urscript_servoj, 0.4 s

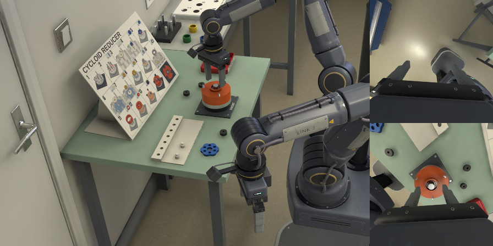R joints 6 25 20 93 -29 71 -35, 471 -192 113, -1 1 -100, 86 -51 -1, 56. L joints 7 -21 -27 104 -26 84 -4, 202 461 200, 0 0 -100, 47 -88 0, 110. Torso joints 405. Base. Camera -10 1367 1186, 29 -74 -61, -95 -30 -9
servoj([0.0970, 0.4425, 0.3558, 1.6150, -0.5109, 1.2435, -0.6035]) # right
rq_move(124) # right
servoj([0.1139, -0.3728, -0.4632, 1.8228, -0.4555, 1.4655, -0.0673]) # left
rq_move(0) # left
set_torso([0.405])
set_base([0.000, 0.000, 0.0000])

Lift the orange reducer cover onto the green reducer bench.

servoj([0.0973, 0.4663, 0.3408, 1.6552, -0.5397, 1.1796, -0.5792]) # right
set_base([0.000, 0.000, -0.0003])
